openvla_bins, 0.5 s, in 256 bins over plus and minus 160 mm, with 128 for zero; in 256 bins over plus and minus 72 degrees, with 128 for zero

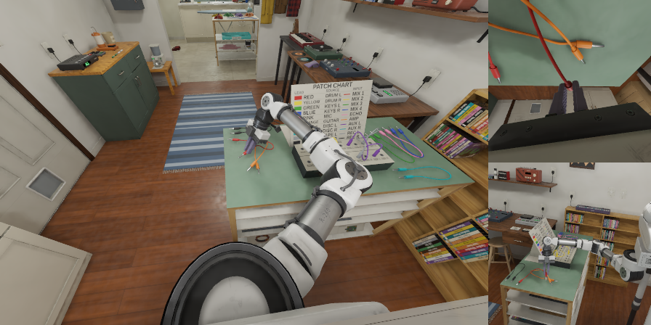R 17 -57 726, -38 74 56, 44 67 -59, 13. Base. Camera 1356, 0 -66 -75

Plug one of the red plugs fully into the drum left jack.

184 111 47 153 125 79 0 128 128 128
